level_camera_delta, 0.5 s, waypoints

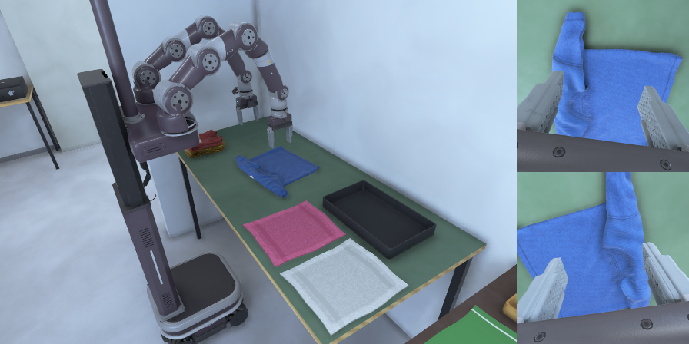R 49 630 1278, -1 100 -1, -87 -1 -50, 80. L -96 626 1544, 1 100 1, 87 -1 50, 80. Base. Camera 1629, -4 52 85, 100 7 0

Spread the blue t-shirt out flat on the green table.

R499585500500500500500 L499585499500500500500
